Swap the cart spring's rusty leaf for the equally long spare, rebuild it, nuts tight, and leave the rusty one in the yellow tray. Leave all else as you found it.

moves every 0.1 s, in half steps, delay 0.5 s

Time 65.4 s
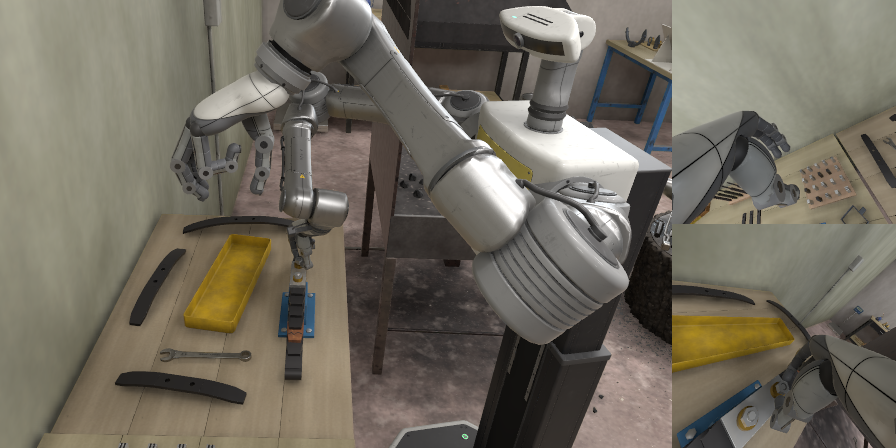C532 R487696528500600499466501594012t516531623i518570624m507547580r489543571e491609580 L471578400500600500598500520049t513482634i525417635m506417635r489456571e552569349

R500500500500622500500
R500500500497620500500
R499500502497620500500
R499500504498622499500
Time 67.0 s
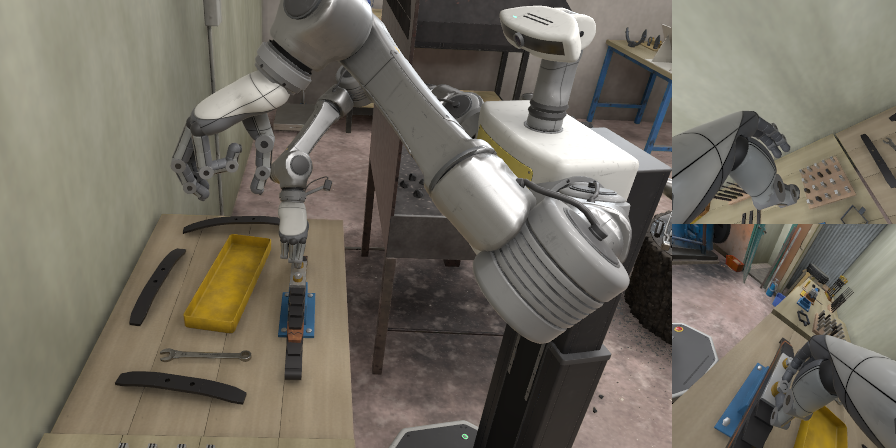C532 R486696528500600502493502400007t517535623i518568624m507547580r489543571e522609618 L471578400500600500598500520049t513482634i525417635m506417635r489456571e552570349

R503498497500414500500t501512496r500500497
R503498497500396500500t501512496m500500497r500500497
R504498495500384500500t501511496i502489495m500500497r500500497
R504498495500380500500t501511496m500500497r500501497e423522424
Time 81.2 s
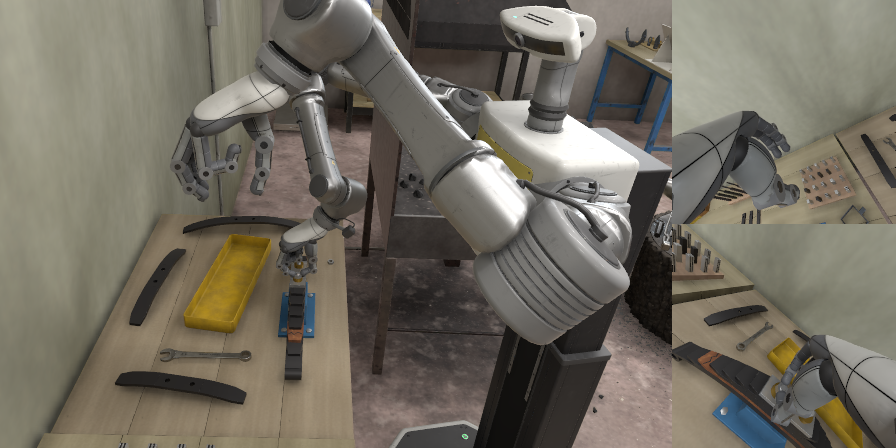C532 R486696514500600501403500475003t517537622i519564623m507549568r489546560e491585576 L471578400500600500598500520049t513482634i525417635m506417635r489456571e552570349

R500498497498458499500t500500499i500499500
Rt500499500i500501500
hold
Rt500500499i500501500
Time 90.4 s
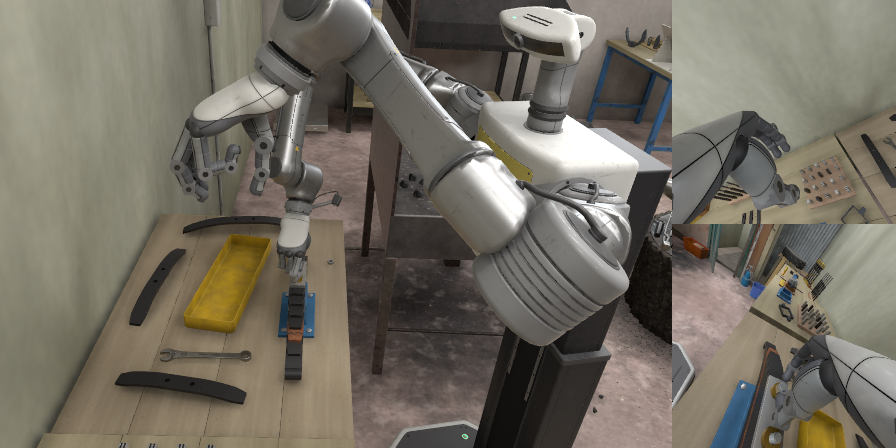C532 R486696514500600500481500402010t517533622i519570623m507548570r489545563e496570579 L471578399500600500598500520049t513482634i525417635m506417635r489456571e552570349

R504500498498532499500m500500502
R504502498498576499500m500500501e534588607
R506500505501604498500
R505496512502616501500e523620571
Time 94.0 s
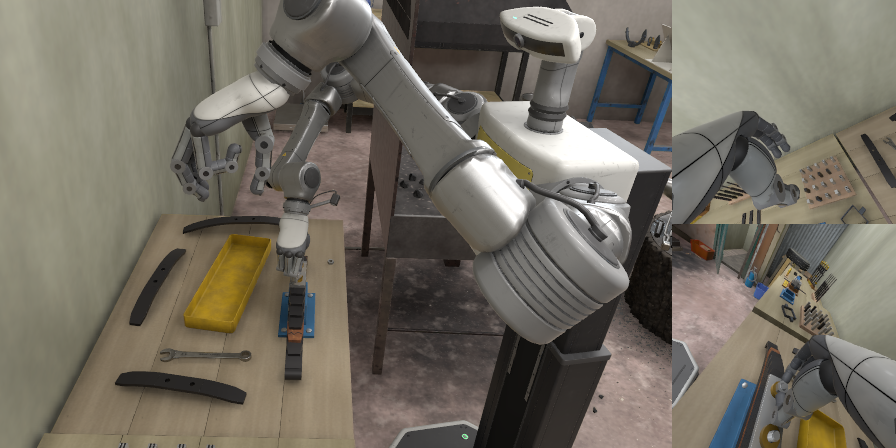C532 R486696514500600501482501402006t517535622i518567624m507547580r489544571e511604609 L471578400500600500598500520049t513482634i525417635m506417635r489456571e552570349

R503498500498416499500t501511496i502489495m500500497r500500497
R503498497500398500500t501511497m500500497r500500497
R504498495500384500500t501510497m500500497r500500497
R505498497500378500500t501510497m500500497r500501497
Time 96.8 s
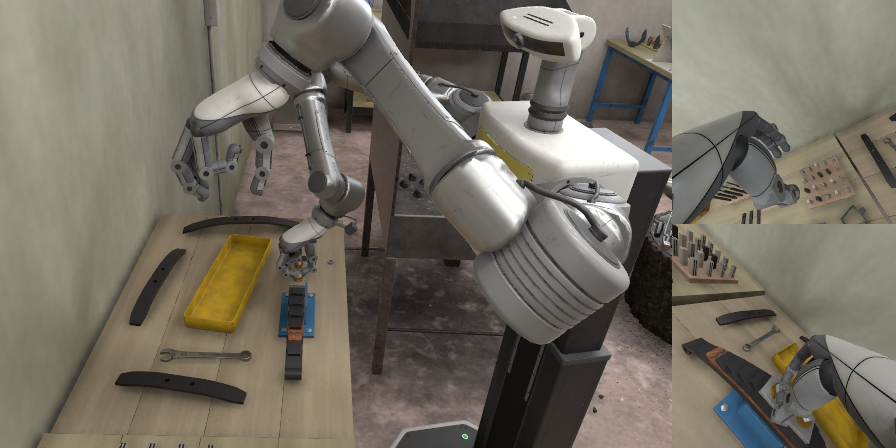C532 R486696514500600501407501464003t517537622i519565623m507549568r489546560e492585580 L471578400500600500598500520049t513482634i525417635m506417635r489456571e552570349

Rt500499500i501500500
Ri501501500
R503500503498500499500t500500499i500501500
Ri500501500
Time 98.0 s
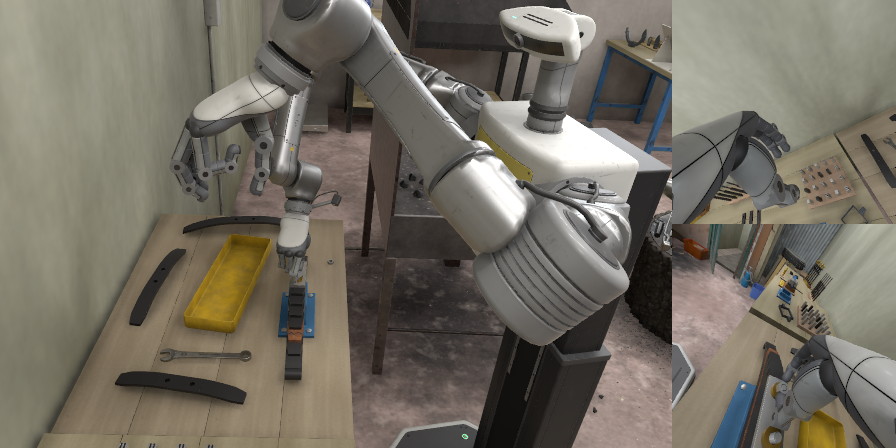C532 R486696514500600500481500402010t517533621i519570623m507549568r489546560e496570579 L471578399500600500598500520049t513482634i525417635m506417635r489456571e552569349

Rm500499505r500499503
R503498500500518500500
R504500498500558500500e530570593
R507502501501590498500r500500501e545614627
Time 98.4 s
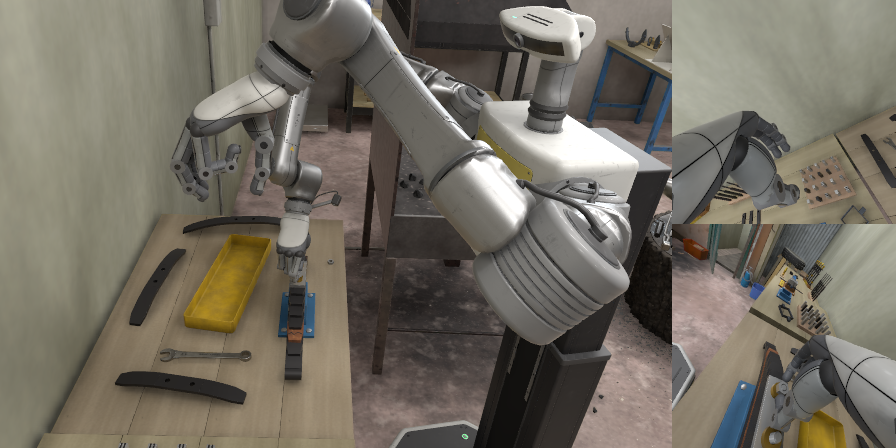C532 R486696514500600500481500402011t517532622i518570624m507548574r489545567e496570579 L471578400500600500598500520049t513482634i525417635m506417635r489456571e552569349

R505498510502608501500e538628597
R503496508500618503500e505610534
R500496500499622504500e470594474
R501498493500622503500e444580430
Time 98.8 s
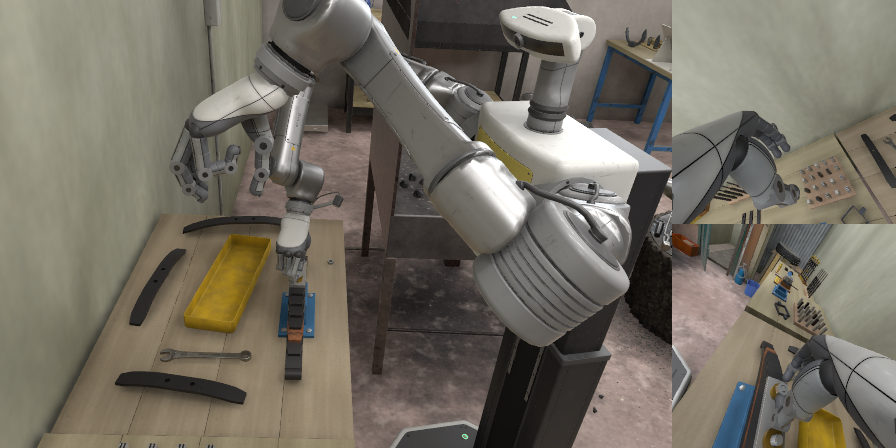C532 R486696513500600500470500404011t517532622i518570624m507547580r489544571e497572581 L471578399500600500598499520049t513482634i525417635m506417635r489456571e552569349

R502500494502620501500
R505498497503620503500e446574397
R507498498504622501500e449550394
R507500498503622500500e453506387
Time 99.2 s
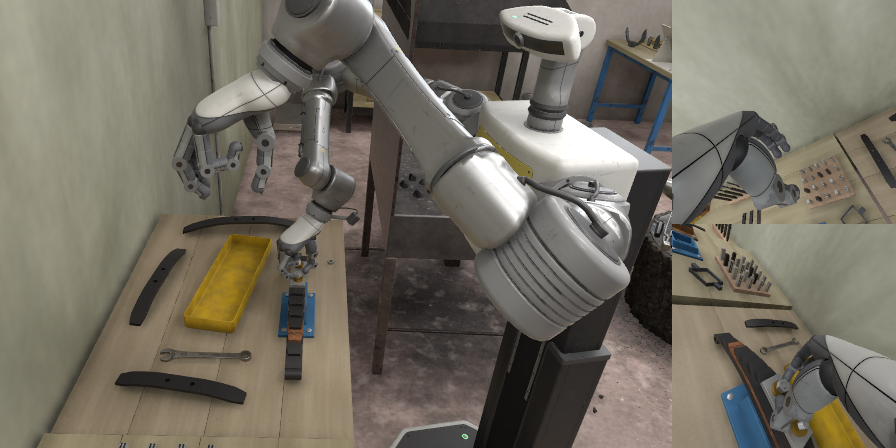C532 R487696515502600500410501456011t516531622i518571624m507547580r489544572e503595599 L471577400500600500598500520049t513482634i525417635m506417635r489456571e552569349

R505500497503620500500e459466389
R501496496504620501500e468450406
R500496497503622500500e483466435
R500498497501622498500e494496476
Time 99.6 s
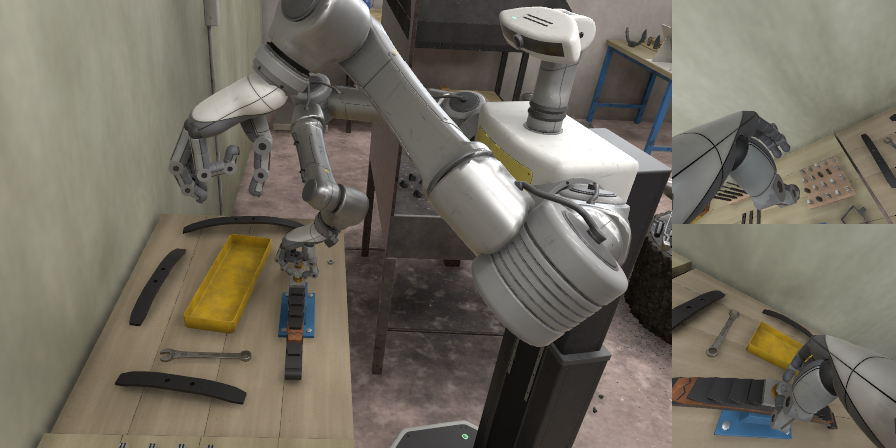C532 R487696514501600499409501542011t516531622i518571624m507547580r489544572e492611584 L470578399501600500598499520049t513482634i525417635m506417635r489456571e552570349

R498498499500622500500
R500500500500622500500
R499500502498622499500
R499500502498620499500
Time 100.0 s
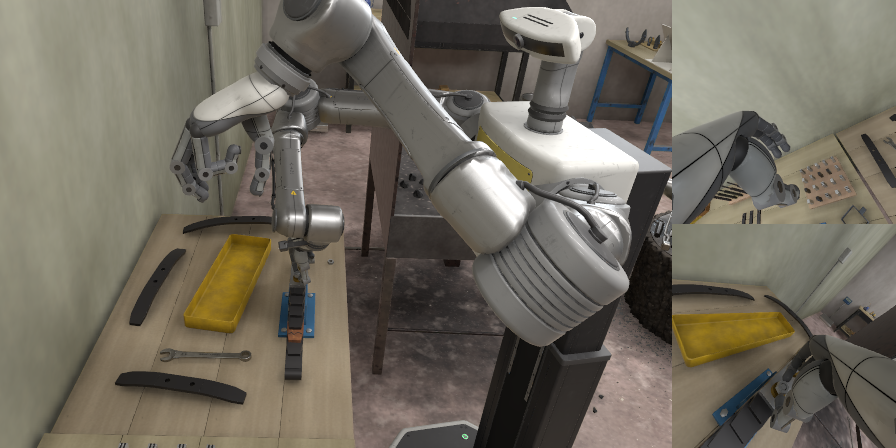C532 R487696514500600499476500597011t516531622i518571624m507547580r489544572e484607563 L471578399500600500598500520049t513482634i525417635m506417635r489456571e552570349

R499500502500620500500
R499500502500622500500
R499498502497622500500
R500498503497622500500
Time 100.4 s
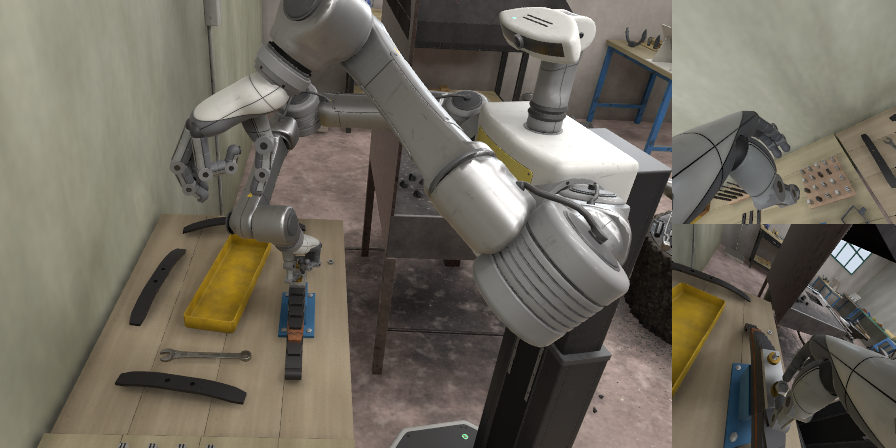C532 R487696513500600500562500579011t516531622i518571624m507547580r489544572e485610563 L471578399500600500598500520049t513482634i525417635m506417635r489456571e552570349

R500500503499622502500
R500500503499622502500
R500498503497622500500
R500498503497620500500t500502500i500498500
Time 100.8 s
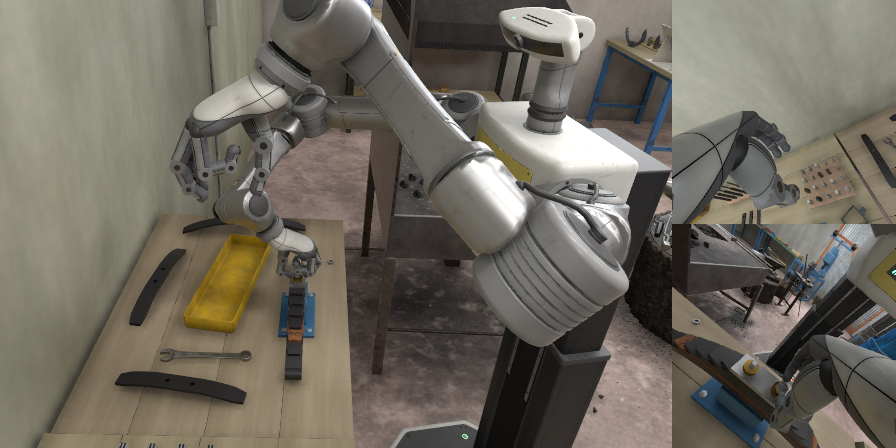C532 R486696513500600501600500501011t516531622i518571624m507547580r489544572e490616578 L471578399500600500598500520049t513482634i525417635m506417635r489456571e552570349

R502498501497606503500t501505500i501495500
R503498500497590503500e523446528
R501498498499576502500t501505500i500500499e494420498 Le497502500
R501498498497546500500t501505500i499501500e483432483
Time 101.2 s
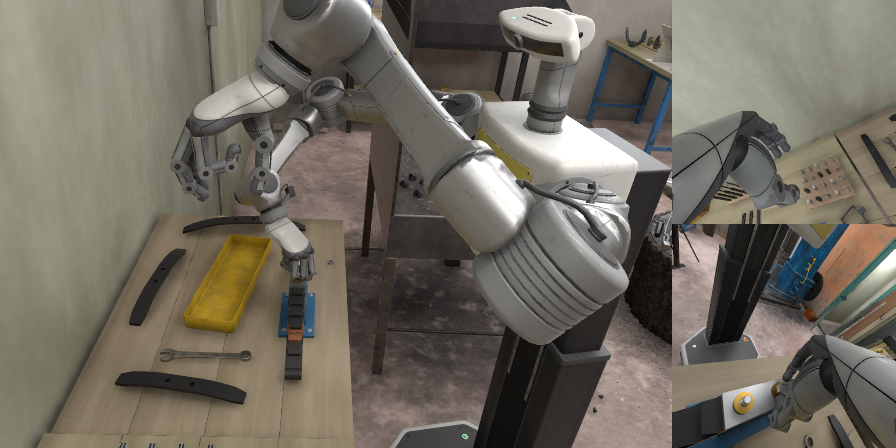C532 R486696514500600502564501423011t516531622i518571624m507547580r489544572e502617598 L471578400500600500598500520049t513482634i525417635m506417635r489456571e552570349

R501496498497518500500t500501500i499499500
Rt501504498i501494498r500500499
R503498500500494500500t501509496i502490496m500500497r500500497
R503498500502470501500t501512496i502488495
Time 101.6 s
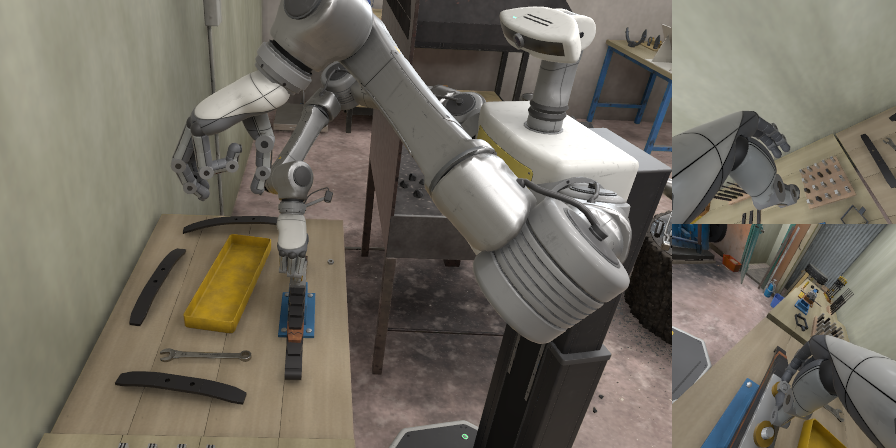C532 R486697514500600501494501400006t517535622i519568624m507547580r489544572e511609609 L471578400500600500598500520049t513482634i525417635m506417635r489456571e552570349

R503498497500444503500t501511496m500500496r500500497
R503498497499430502500t501511496m500500497r500500497
R503498497498416499500t501511496m500500497r500500497
R503498497500396500500t501511496m500500497r500500497
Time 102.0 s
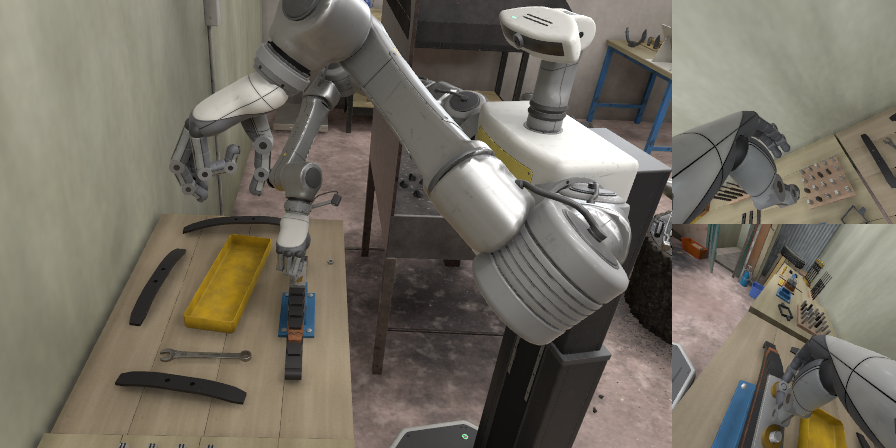C532 R486696514501600500480500402004t517537622i518566623m507547580r489544571e510599607 L470578400501600500598499520049t513482634i525417635m506417635r489456571e552570349

R504498495500384500500t501511496m500500497r500501497
R505498497502380501500t501511496m500500497r500501497
R505498497502380501500t501511496m500500497r500501497
R504498498503378500500t501511496m500500497r500501497e438494395
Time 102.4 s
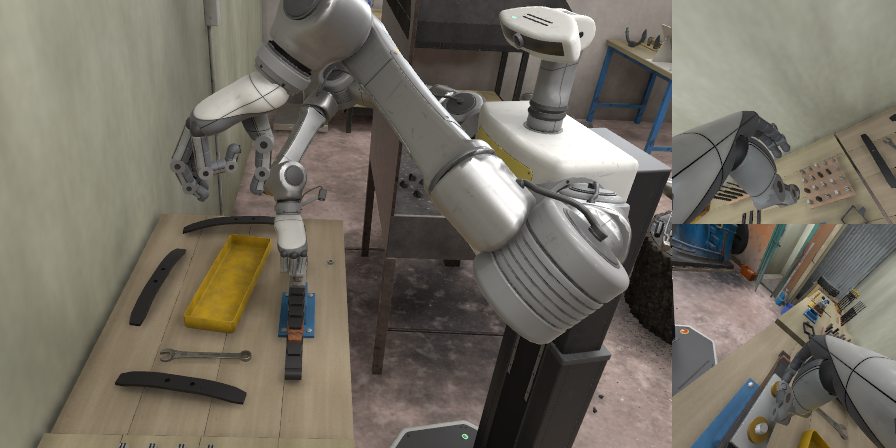C532 R486696514500600500522500403002t518538622i518566623m507547575r489544567e510608608 L471578400500600500598500520049t513482634i525417635m506417635r489456571e552569349

R506498500504378501500t501511496m500501497
R506498500503378503500t501511496r500501498
R504498501503378503500t501511496m500501499r500501499
R504498501503378503500t501511496
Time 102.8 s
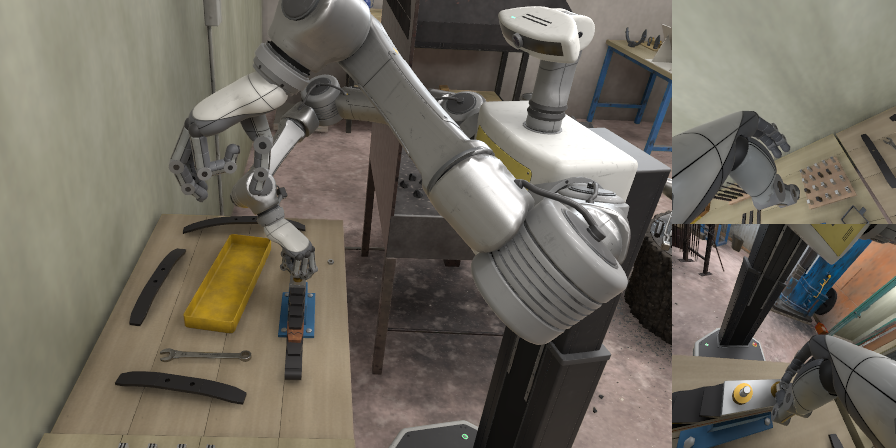C532 R486696513500600499588499453002t518538622i518565623m507547571r489545563e499615595 L470578400501600500598499520049t513482634i525417635m506417635r489456571e552569349

R503498503503380503500t501511496
R503498503502380504500t501511496e483462440
R503498503502380504500t501511496
R502498504500378503500t501511496
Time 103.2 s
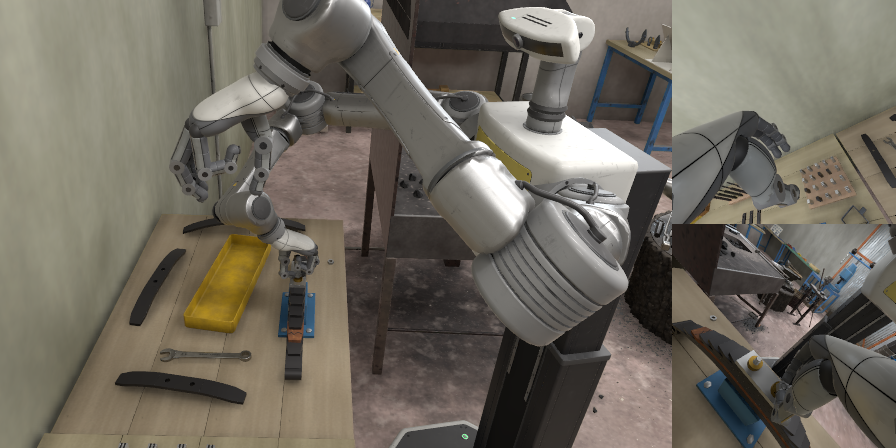C532 R487696513501600498592500540003t518537622i519565623m507548568r489546560e489613575 L471578399501600500598500520049t513482634i525417635m506417635r489456571e552569349

R500498503500378503500t501511496
R500498503500378503500t501511496
R500498503500378503500t501511496
R499498502499378502500t501511496i502489495
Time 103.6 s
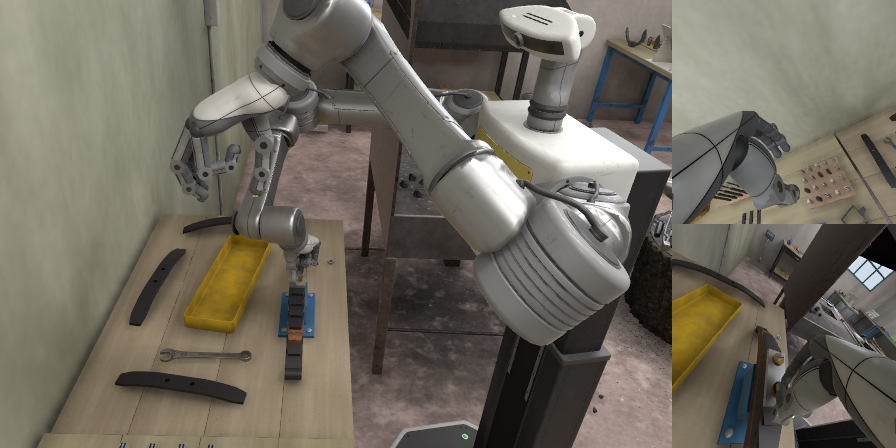C532 R487696513501600499527500596003t518538622i518565623m507548568r489546560e484607561 L471578399500600500598500520049t513482634i525417635m506417635r489456571e553569349

R499498502499380502500t501510496
R499498502499380502500t501511496
R499496502500380500500t501511497
R500496500498382499500t501511497e553464610
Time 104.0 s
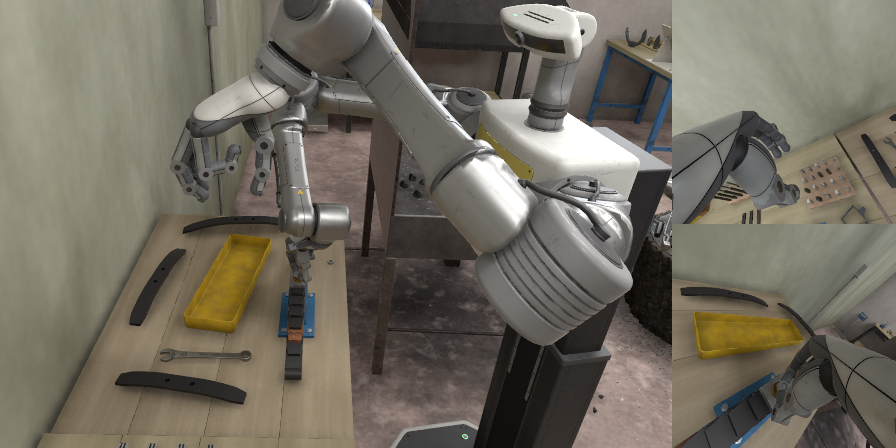C532 R487696514501600500441500581003t518538622i518566623m507548568r489546560e483598558 L471578399500600500598500520049t513482634i525417635m506417635r489456571e553569349

R500498500498382499500t501511497e567492633
R502498501498380499500t501512496i502490496e563496611
R503500500498378499500t501511496e529470536
R502500494496380499500t501510497
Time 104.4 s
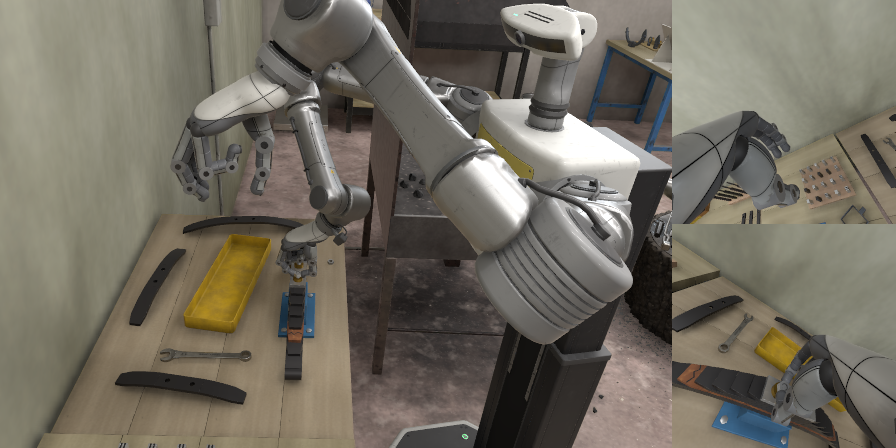C532 R487696514500600500400500503003t518538622i519565623m507548568r489546560e487586567 L471578400500600500598500520049t513482634i525417635m506417635r489456571e553569349

R500498494496412499500t500504499i501494498
R500496497498460499500t500500501i500499500
Rt500499500i500501500
hold
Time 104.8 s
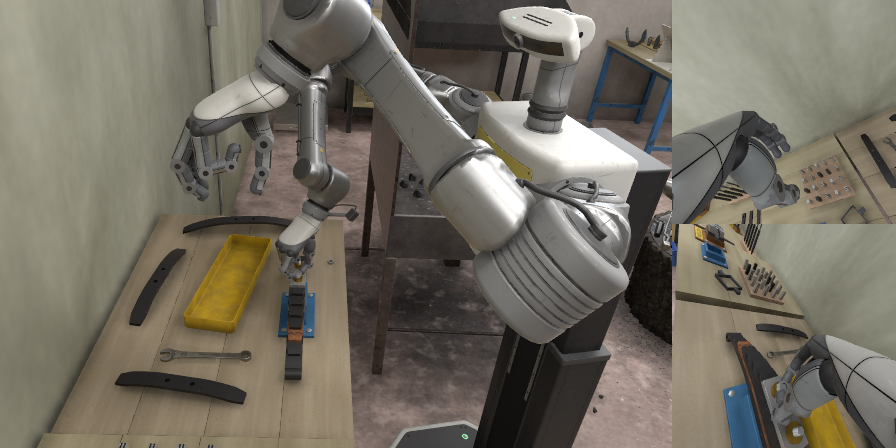C532 R486696515500600502434502425003t518538622i519566623m507548568r489546560e499581590 L471578400500600500598500520049t513482634i525417635m506417635r489456571e552570349

Rt500500499i500501499
Rt500499499i500502499
Rt499496499i499504499
Rt499497500
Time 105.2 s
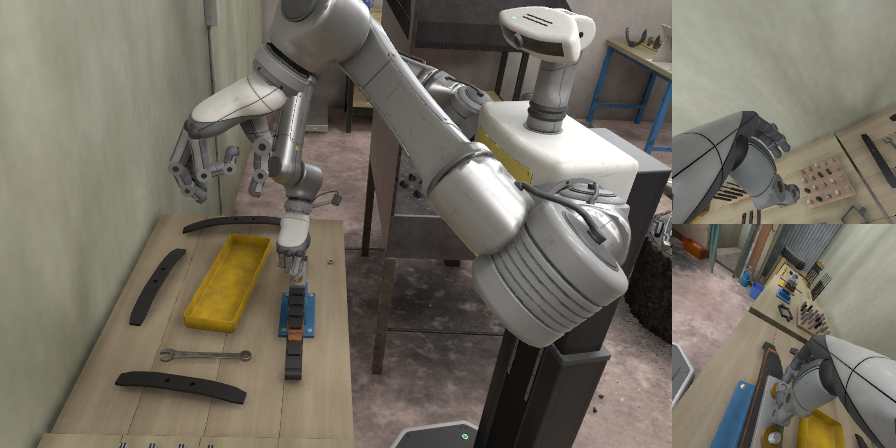C532 R486696514500600500481500402005t517536623i519565624m507548568r489546560e497570580 L470578399501600500598499520049t513482634i525417635m506417635r489456571e552569349

Rt499497500i499502500m500500502r500499502
Ri500500501m500499506r500498505
Rm500498508r500497507
Rm500499508r500498507
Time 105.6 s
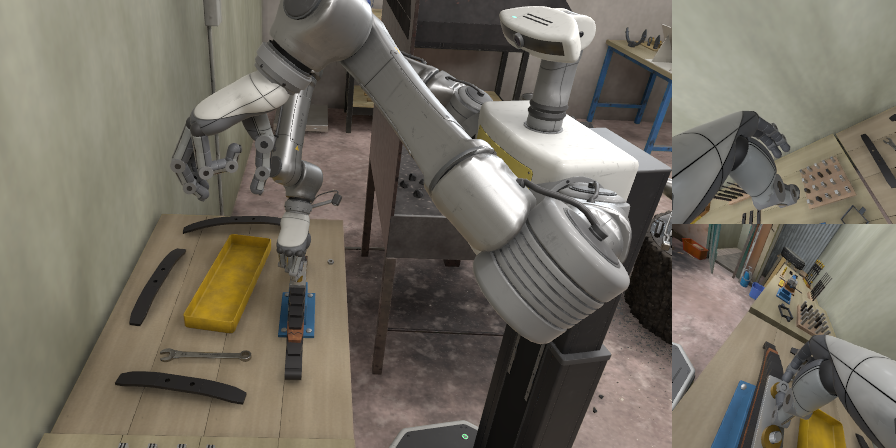C532 R486696514500600500480500402007t517535622i519568623m507548568r489546560e496570579 L471578400500600500598500520049t513482634i525417635m506417635r489456571e552569349

Rm499500506r500499506
hold
Rm500500502
R504500498500526500500r500500501
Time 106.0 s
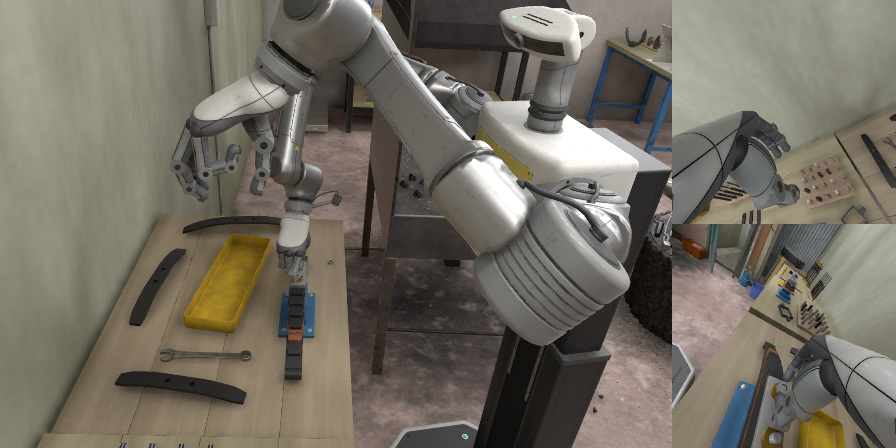C532 R486696514500600500480500402011t517532622i518571623m507547572r489545563e496570579 L471578399500600500598500520049t513482634i525417635m506417635r489456571e552569349

R504500498500568500500e532582600
R507500504500598500500e545624625
R506498511500612500500e530624582
R502496507500620503500e494606516
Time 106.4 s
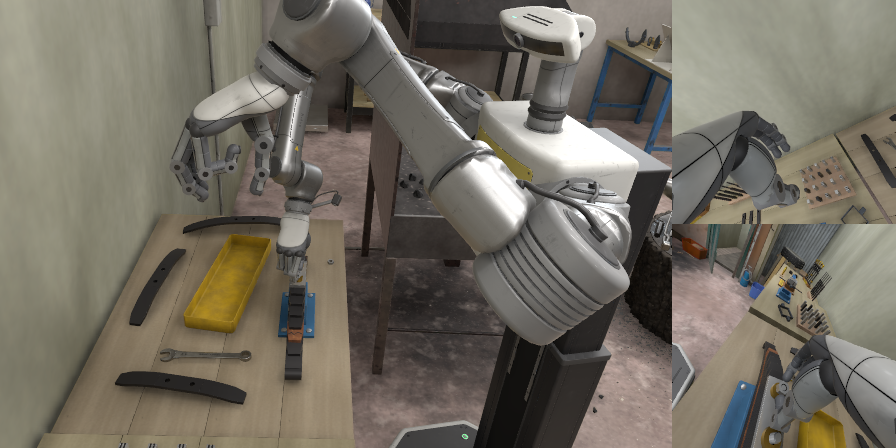C532 R486696514500600500480500402011t517531622i518570624m506547579r489543570e496570579 L471578399500600500598500520049t513482634i525417635m506417635r489456571e552569349

R501496498500622503500m500501501
R502498494500622503500e442578423
R504500495500622503500
R504498495503622503500e448574401
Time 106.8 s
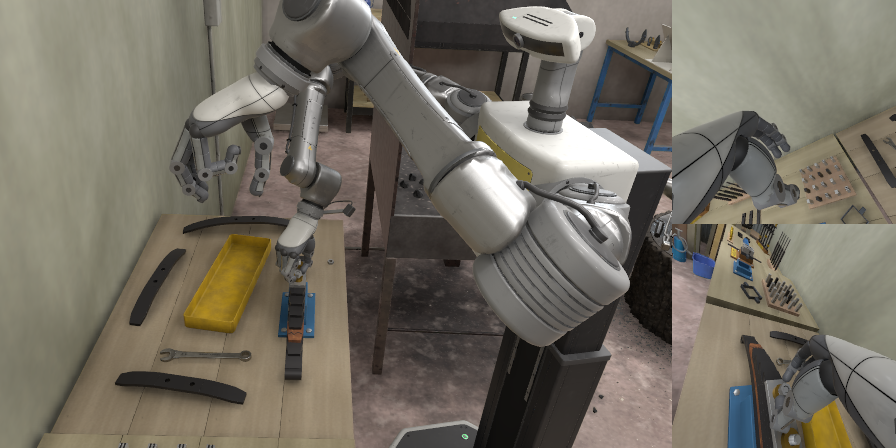C532 R487696514501600501434501425011t516531622i518570624m507546579r489543571e502584595 L471578400500600500598500520049t513482634i525417635m506417635r489456571e552569349

R504498498504620501500e455548397
R507500498503620500500e457500388
R505500497503620500500e462462395
R501496496503622500500e473452415
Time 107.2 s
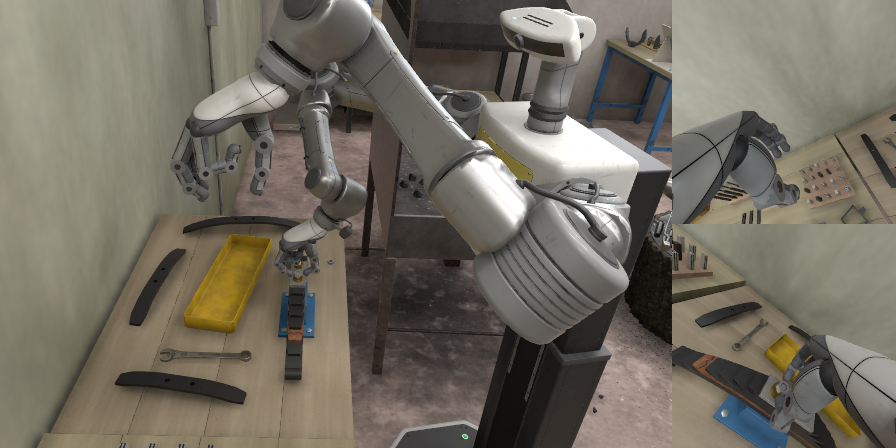C532 R487696514501600499400501506012t516531622i518570624m507547580r489543571e497604591 L471578399501600500598499520049t513482634i525417635m506417635r489456571e552570349

R500496497503622500500e487480457
R500498497501622498500e496500486
R500500500500622500500e504518511
R499498502500622500500
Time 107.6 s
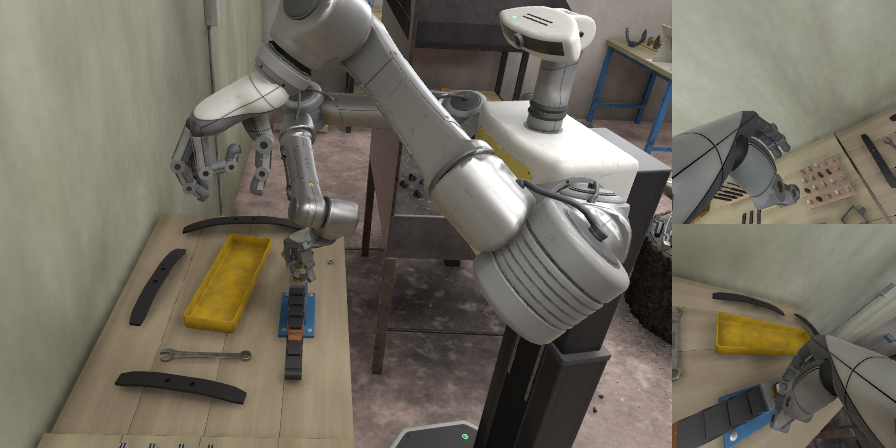C532 R487696514501600499442501581012t516531622i518570624m507547580r489543571e487612571 L471578400500600500598500520049t513482634i525417635m506417635r489456571e552569349

R500500503500622500500
R499500502498622499500e520526560
R499500502497622500500e529528576
R499498502499622502500
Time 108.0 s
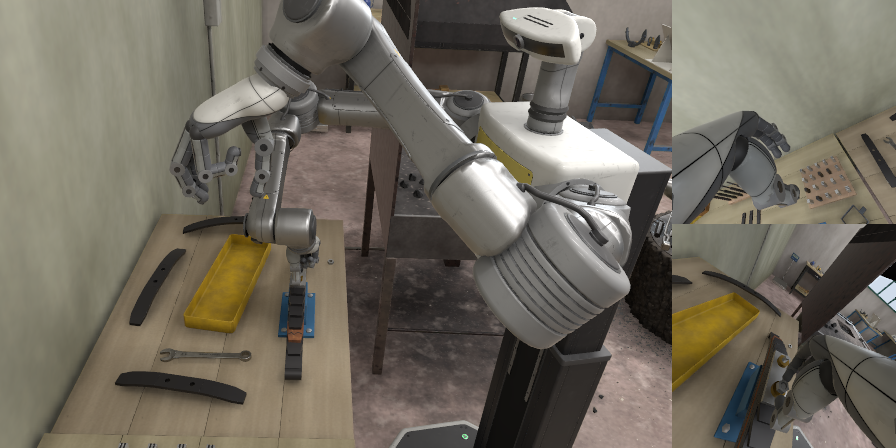C532 R487696513500600500527500596012t516531622i518570624m507547580r489543571e484607560 L471578399500600500598500520049t513482634i525417635m506417635r489456571e552570349

R497498503499622502500
R499500504497622500500
R500500503497622500500
R500498503497622500500
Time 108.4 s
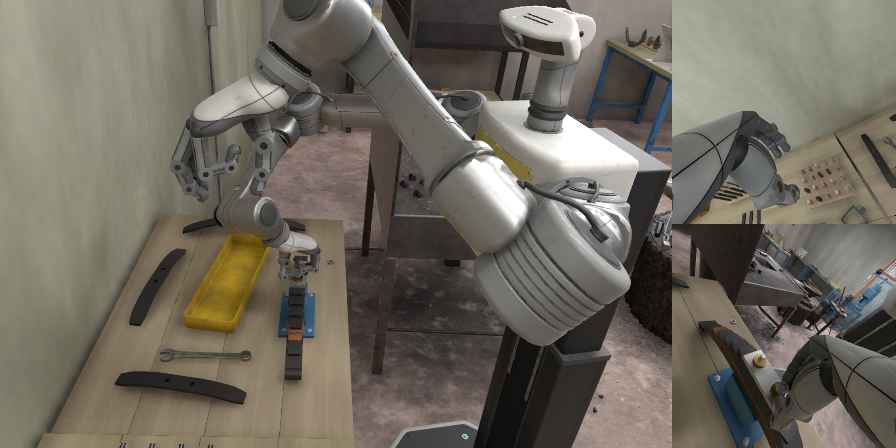C532 R487696513500600501592500539012t516531622i518570624m507547580r489543571e487612570 L471578399500600500598500520049t513482634i525417635m506417635r489456571e553569349

R500498503497622500500
R502498504499616502500t500502500i500497500
R502496501499600502500t501505500i501495500
R501498498496584502500e514444517
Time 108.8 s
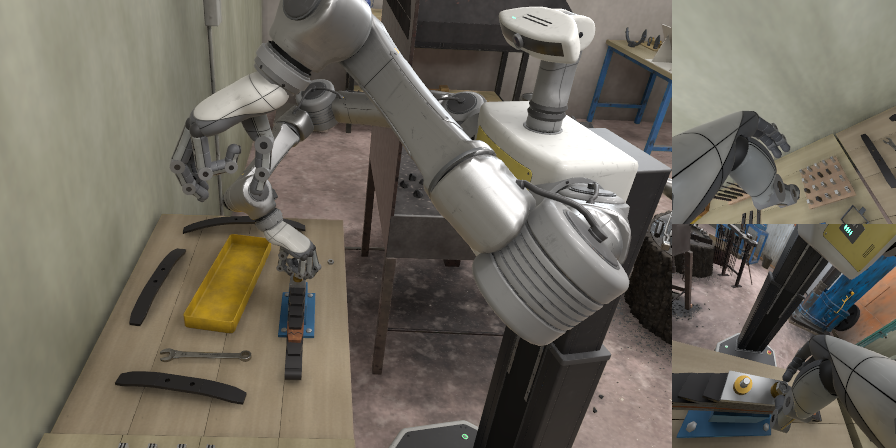C532 R486696513500600501588501452012t516531622i518570624m507547580r489543571e496616589 L471578400500600500598500520049t513482634i525417635m506417635r489456571e552569349

R501498498496570502500t501505500i500501500e491422492 Le499498502
R503496500499540502500t501505500i499502500
Rt500503499i500496498m500500499e492478491
Rt500507497i501490496m500500496r500501497
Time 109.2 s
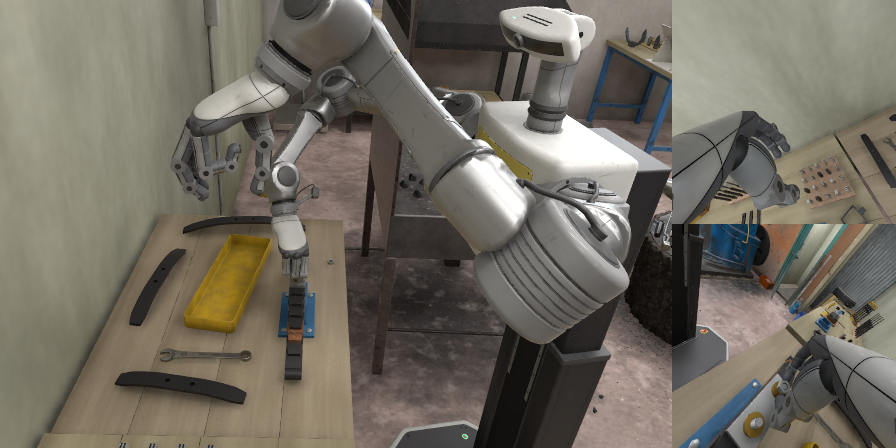C532 R486696514500600502521502402010t517532622i518569624m507547580r489543571e509612607 L471578400500600500598500520049t513482634i525417635m506417635r489456571e552570349

R503498500500490500500t501511496i502487495r500500497
R504498498500464500500t501510496m500500496r500500497
R504498498500440500500t501511496i502489496m500500497r500500497
R504498498499426502500t501510496m500500497r500500497
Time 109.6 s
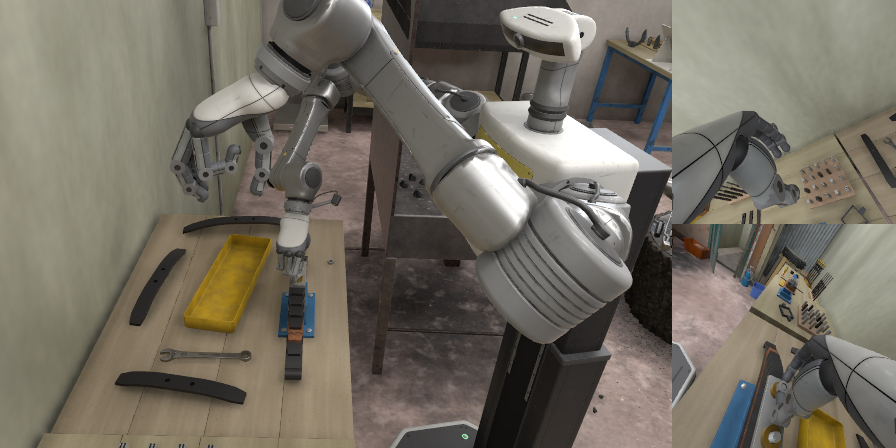C532 R486696514500600500480500402006t517536623i518569624m507547580r489543571e509599607 L471578399500600500598499520049t513482634i525417635m506417635r489456571e553569349

R503498497500408500500t501510497m500500497r500500497
R503498497500390500500t501510496m500500497r500501497
R504498498500382500500t501510496m500500497r500501497
R504498498500380500500t501510496m500500497r500501497e434510408
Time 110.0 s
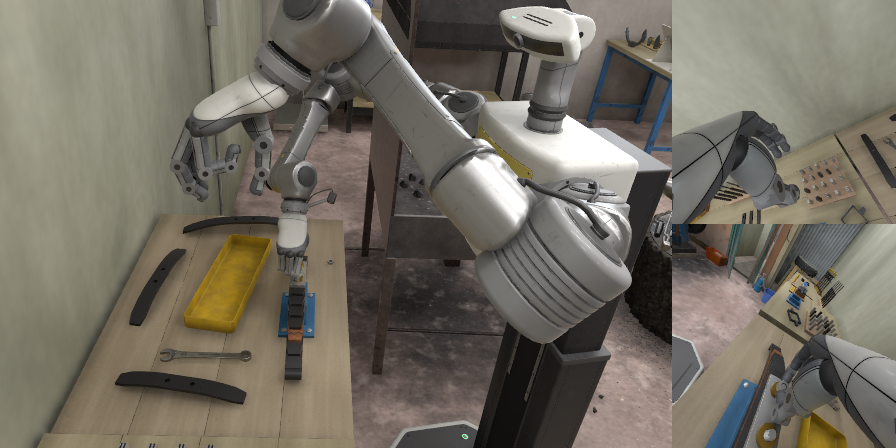C532 R486696514500600501498501400003t518537622i519565623m507547576r489543568e510602608 L471578400500600500598500520049t513482634i525417635m506417635r489456571e553569349

R504498498502378501500t501510496m500500497r500501497
R506498500503378503500t501511496m500501497
R506498500504380501500t501510496r500501499
R504498501504380501500t501511496r500501499
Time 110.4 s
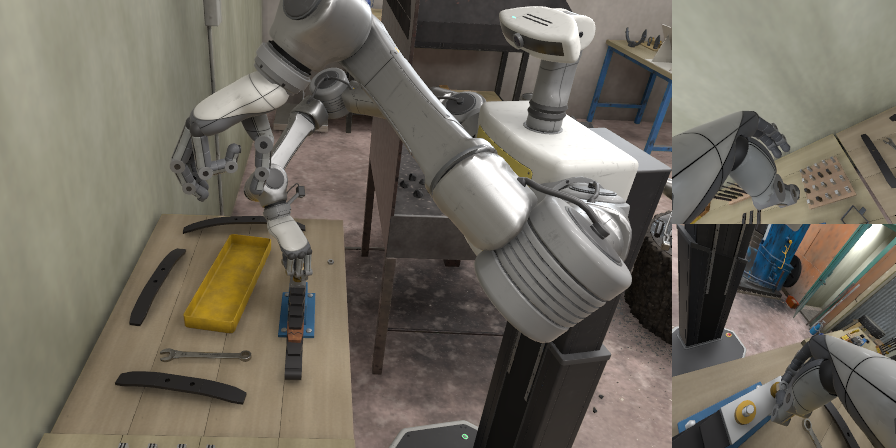C532 R486696513500600499564500423003t518537622i519565623m507547572r489544564e504612602 L471578400500600500598500520049t513482634i525417635m506417635r489456571e553569349

R503498503503378503500t501511496
R503498503503378503500t501511497e474468424
R503498503503380503500 Le490508502
R503498503502380504500
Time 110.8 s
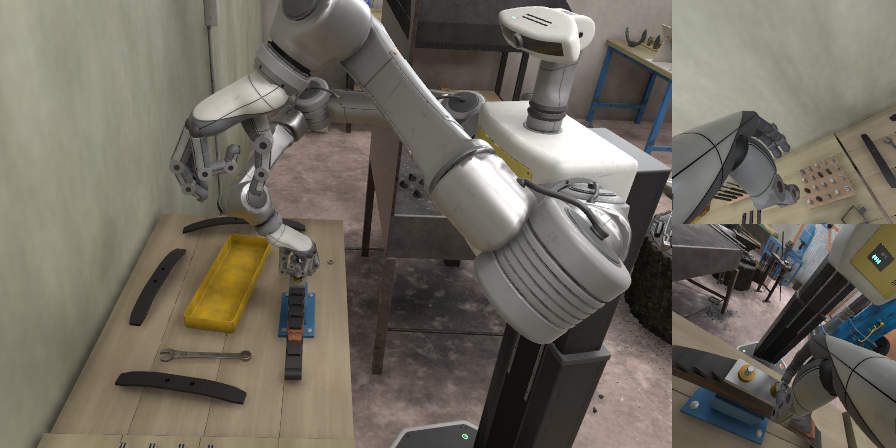C532 R487696513500600498600500502003t517537622i519564623m507548568r489545561e492613583 L471578399500600500598500520049t513482634i525417635m506417635r489456571e553569349

R500498503500380503500
R500498503500378503500e494450468
R500498503500378503500
R500498503500378503500
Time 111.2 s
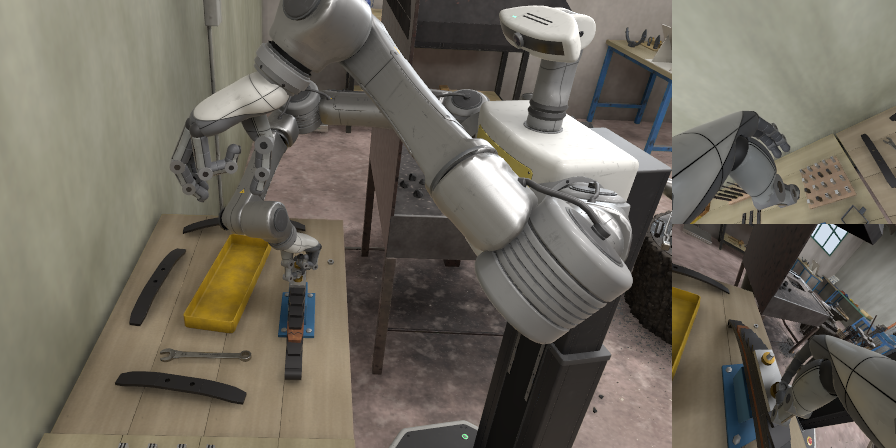C532 R487696513501600499560500580003t517537622i519565623m507548568r489546560e485609566 L471578399500600500598500520049t513482634i525417635m506417635r489456571e553569349

R499498502499380502500e509460524
R499498502499378502500
R499498502499378502500
R499498502499378502500
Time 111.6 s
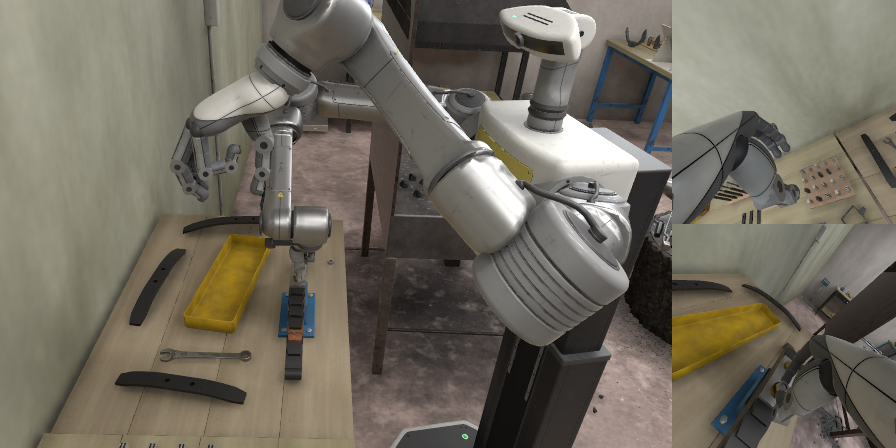C532 R487696514501600500475501597003t518538622i519565623m507548568r489546560e483601557 L471578399500600500598500520049t513482634i525417635m506417635r489456571e552569349

R500498500500380500500
R501498498498382499500e553470610
R501498498498382499500e564496628
R502498501498380499500e554492590
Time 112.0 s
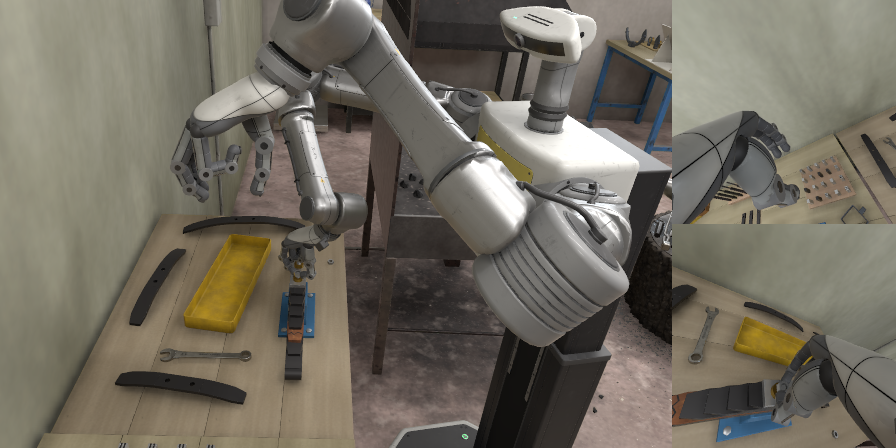C532 R487696514500600500409500541003t518537622i519565623m507548568r489546560e485591561 L471578399500600500598500520049t513482634i525417635m506417635r489456571e552570349

R503500500498378499500e519462511
R502498494496384499500
R500496494496426499500
R501496498498472499500
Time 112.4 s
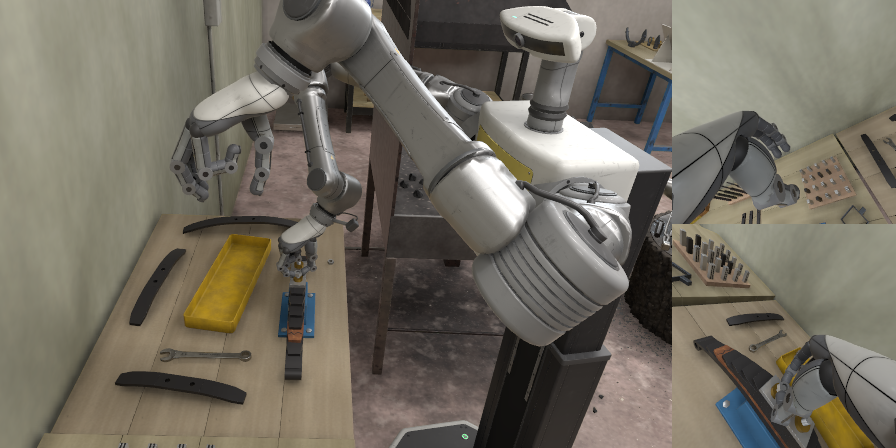C532 R486696514501600501411501455003t517537622i519565623m507548568r489546560e493581579 L471578399500600500598500520049t513482634i525417635m506417635r489456571e552570349

hold
hold
hold
hold
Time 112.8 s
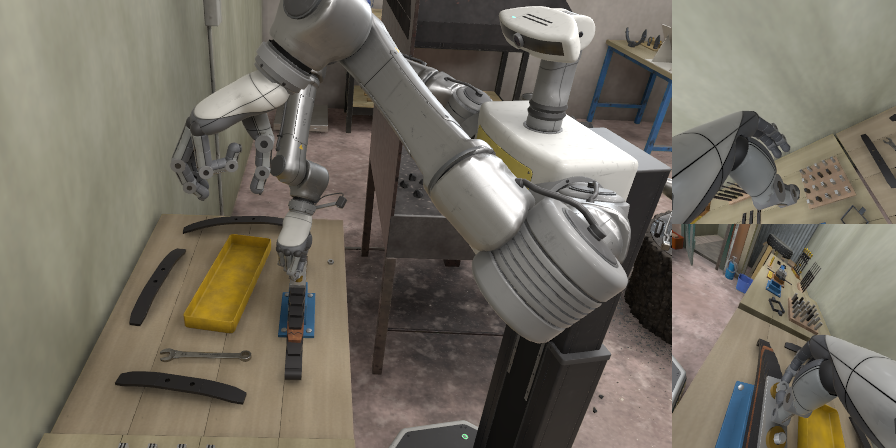C532 R486696514499600500476500403003t517537622i519565623m507548568r489546560e498573584 L471578400500600500598500520049t513482634i525417635m506417635r489456571e552570349

R503496500
R503494500
R503492500
R503488500
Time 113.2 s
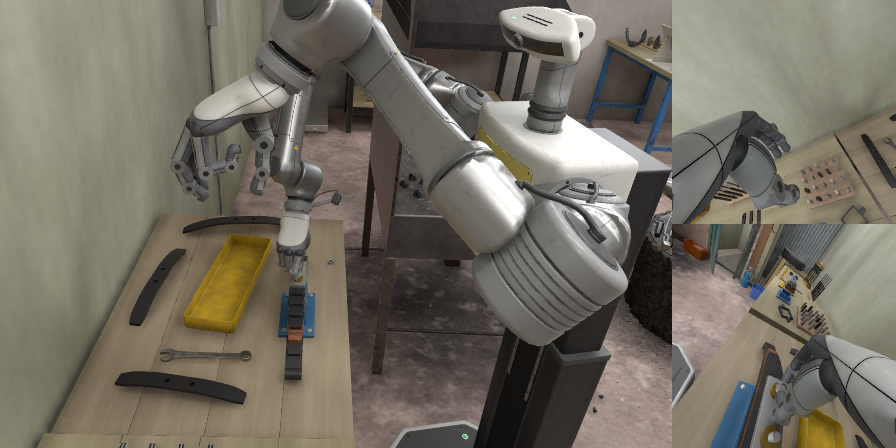C532 R486696514500600499481499402003t517537622i519565624m507548568r489546560e497570579 L471578400500600500598500520049t513482634i525417635m506417635r489456571e552570349

hold
Rt502513495i503486493
hold
hold
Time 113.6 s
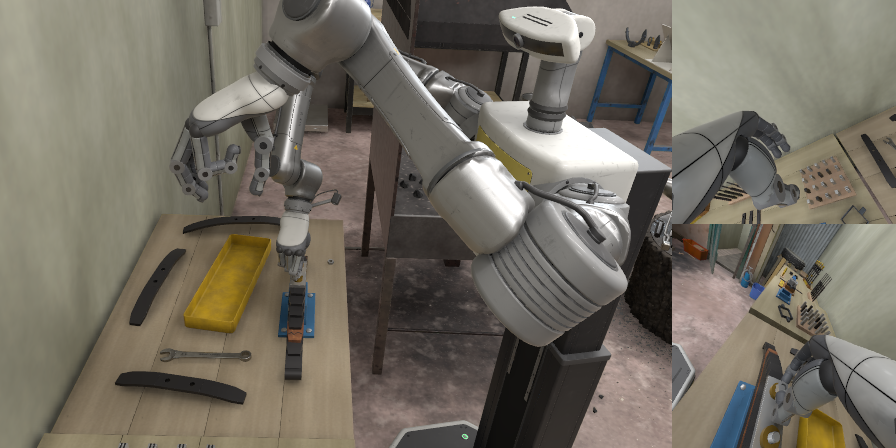C532 R486695514500600500481500402003t517537623i519565624m507548568r489546560e497570579 L471578399500600500598499520049t513482634i525417635m506417635r489456571e552570349

R504498498t501506498i500493497
R504502498t500499500i499500500
R503502500i499501500
R503502500502508501500i500502500
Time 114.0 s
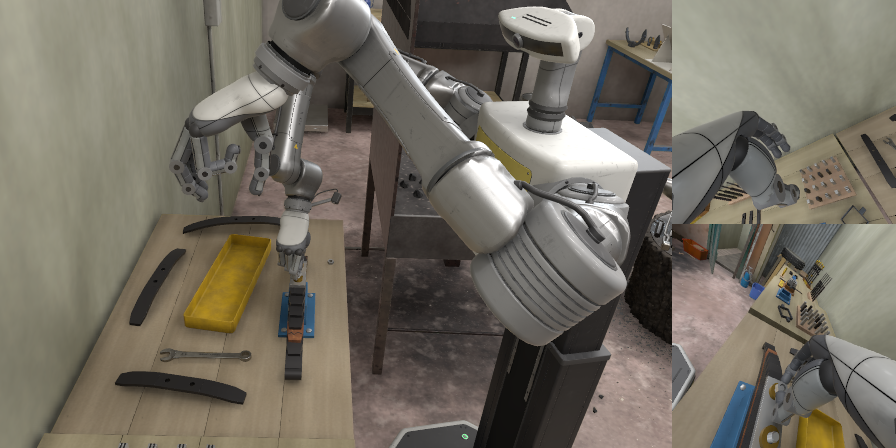C532 R486695514500600500481500402003t517537623i519565624m507548568r489546560e497569579 L470578400501600500598499520049t513482634i525417635m506417635r489456571e552570349

R504502498500544500500t500500499e519550567
R506502500500584500500t500499500i500502500e539604619
R508500507501610498500t500498499i500505500m500500501r500500501e538628608
R503496508502620501500t499496499i499504499m500499506r500498505e512616550
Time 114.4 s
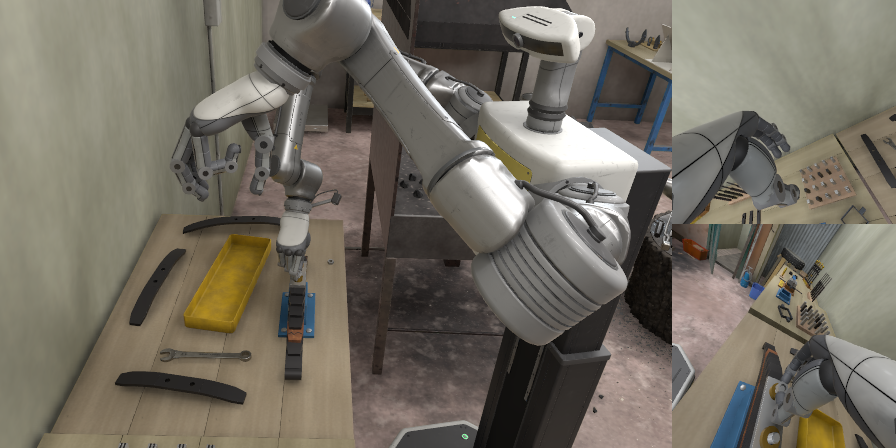C532 R486695514500600499480500402005t517536623i519565624m507548568r489546560e497570579 L471578400500600500598500520049t513482634i525417635m506417635r489456571e552570349

R502496504500622503500t500497499m500498508r500497507e478600486
R501498496499622504500m500498508r500497507
R502500494500622503500t500501500m499500506r500499506e439572409
R505500497503622503500m499501504r500500504
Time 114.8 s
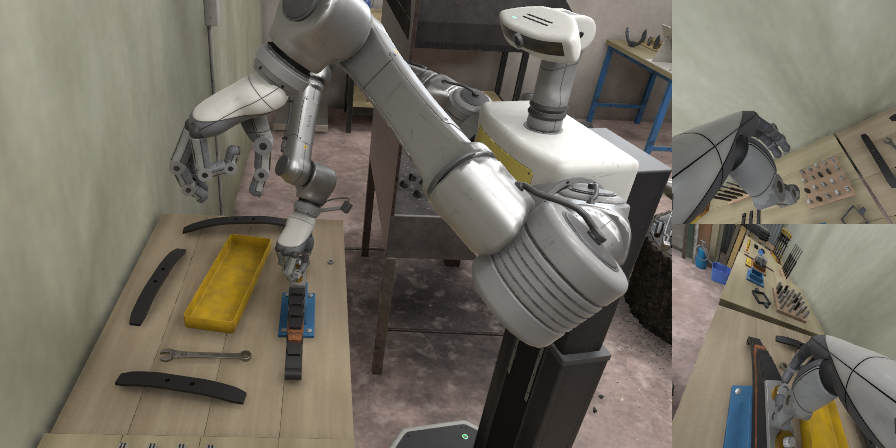C532 R486696514501600501442501418009t517533623i519567624m507548568r489546560e500580592 L471578399501600500598499520049t513482634i525417635m506417635r489456571e552570349

R506498500504622501500m500501503r500501503e454568401
R508500499503620500500m500500502r500500502e459530395
R506500500503622500500i500499500e459478392
R503498497504622501500t500501500e466454402
